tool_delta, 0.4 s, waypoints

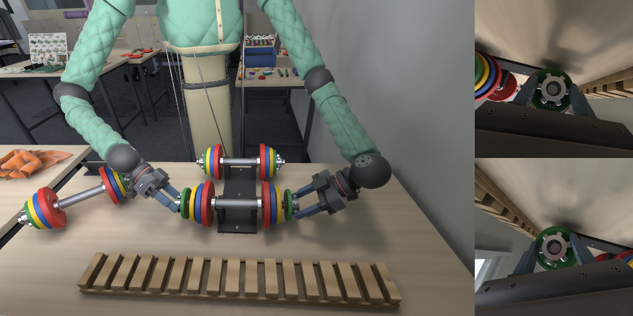R -193 493 445, 74 56 -36, 4 49 87, 59. L 156 492 427, -76 65 6, -5 3 -100, 59. Base. Camera 1365, -2 59 80, 100 3 0

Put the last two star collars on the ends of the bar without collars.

R496500502474499531492 L498500501463500544492 B500500500
